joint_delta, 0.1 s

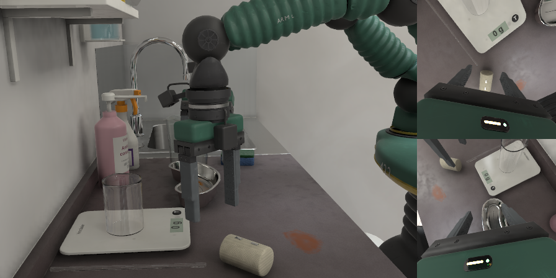R joints -17 42 -11 69 -143 -64 95, 612 21 110, 8 45 -89, 98 -18 0, 80. L joints 3 42 -4 66 1 73 -51, 594 249 92, -3 3 -100, -71 -70 0, 78. Torso joints 611. Camera 594 886 359, 1 -97 -24, -100 0 -1

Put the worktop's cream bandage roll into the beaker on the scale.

R500502499498499497502500 L472514470471476563576500
